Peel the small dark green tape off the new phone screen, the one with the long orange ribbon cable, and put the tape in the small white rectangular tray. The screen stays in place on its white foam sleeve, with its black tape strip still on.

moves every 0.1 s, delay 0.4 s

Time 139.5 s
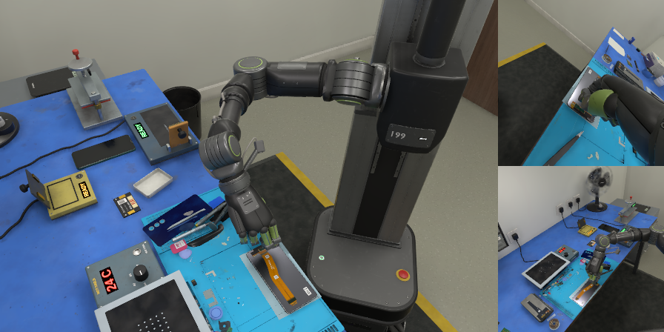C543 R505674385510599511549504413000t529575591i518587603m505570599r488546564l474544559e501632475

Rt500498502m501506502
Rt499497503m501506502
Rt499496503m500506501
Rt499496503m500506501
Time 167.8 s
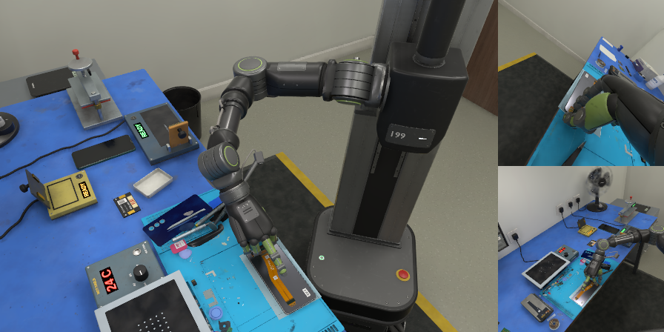C543 R507678380519598500546491412054t528526613i524553609m505640591r488546564l474544559e501632476

hold
R501502500
hold
hold
R501502498
hold
R500503498
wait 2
R501503499t498501500
Rt497501500
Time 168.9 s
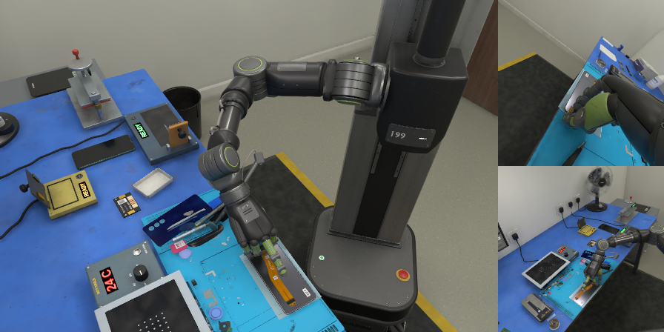C543 R507678380519598500546491412055t528525613i524553610m505640591r488546564l474544559e501632475

Rt496501500
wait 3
R500502499502499501500
R500501498505499503500
hold
Rt501501500
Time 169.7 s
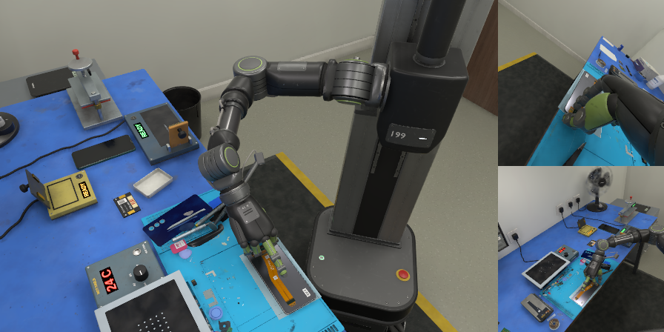C543 R507678380519598500546491412055t528525613i524553609m505640591r488546564l474544559e501632475

R501500500500500500500
Rt502500500
hold
Rt501500500
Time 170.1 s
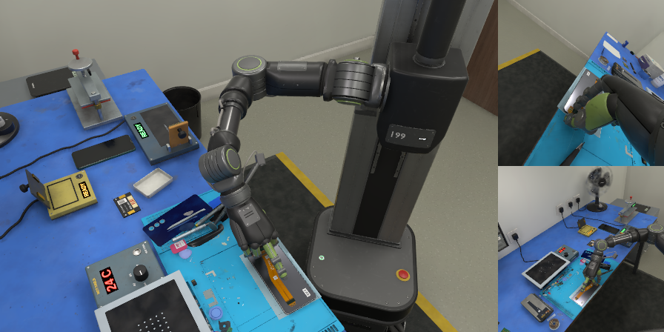C543 R507678379517598505547496412054t525526613i524553609m505640591r488546564l474544559e500630473

Rt501495500m501498503
Rt501503500m501497503
Rt500504500m501497503
Rm500497503
Rm500497503
Rm500497503
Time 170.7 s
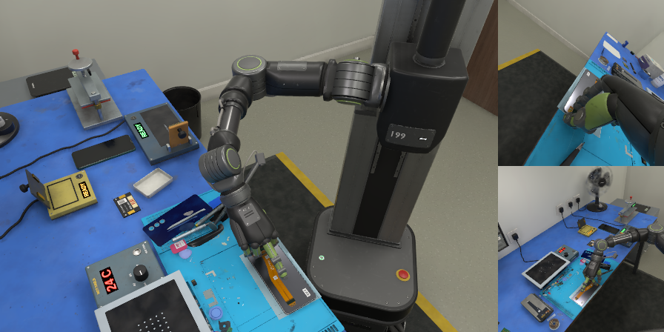C543 R507678379517598505547496412054t528526613i524553609m505640592r488546564l474544559e500630473

Rm500497503
Rm500497503
Rm500497503
Rm500497503
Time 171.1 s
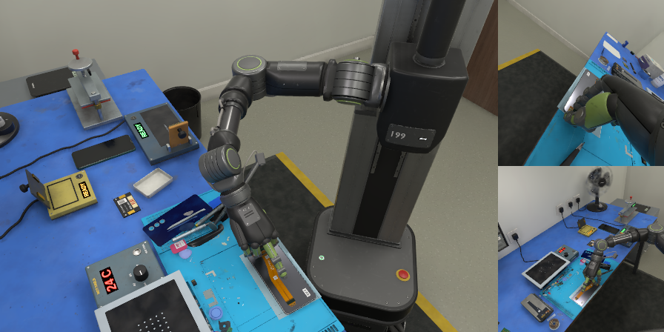C543 R507678379517598505547496412049t528529613i524553609m505636596r488546564l474544559e500630473

Rm500497503
Rm500497502
Rm500498501
hold
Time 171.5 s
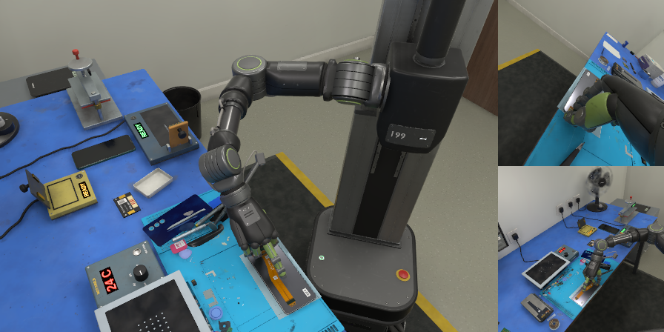C543 R507678379517598505547496412047t528529613i524553609m505632600r488546564l474544559e500630473

Rm500498501
R500502501499500499500
R500502501498500499500m500499501
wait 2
R501502500
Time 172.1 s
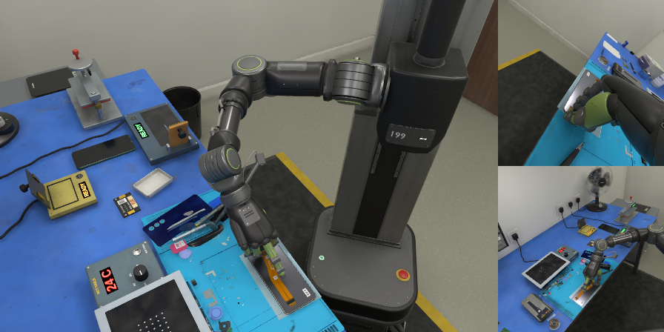C543 R507678379517598505547496412045t528530613i524553609m505628603r488546564l474544559e500630473

Rt500499500
R501502500t500498500
Rt500497500
hold
hold
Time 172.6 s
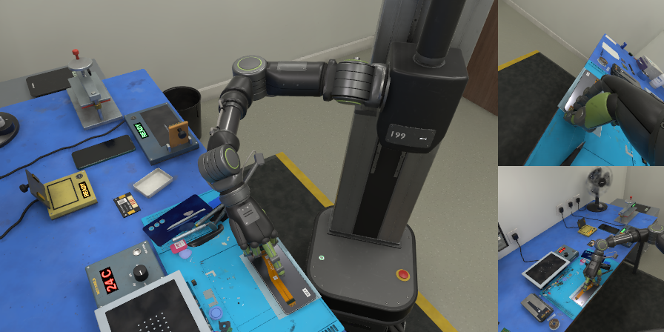C543 R507678380518598503547494412044t528529613i524553609m505627603r488546564l474544559e500631474

Rt501499500
R501502500501500501500t501500500
Rt501502499
Rt501503499
Rt501504499
Rt500501501i500499500
Rt499500501
Rt498498501
